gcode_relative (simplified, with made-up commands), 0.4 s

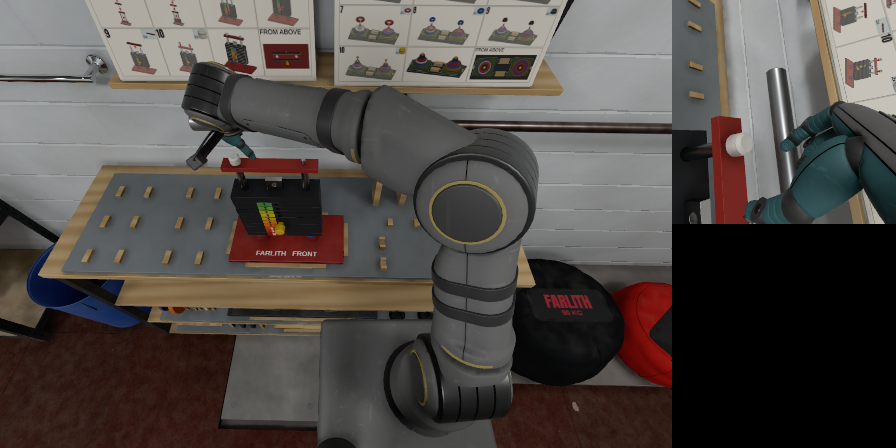R 455 344 379, 20 -22 -95, 78 62 2, 36, tips 13 6 104, 13 73 106, 5 37 62. Base. Head 0 57. Camera 14 165 787, 54 0 -84, 0 -100 0

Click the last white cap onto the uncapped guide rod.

G91 G1 X12.4 Y-86.7 Z-13.1 A2.0 B-3.1 C-4.1 S35.8
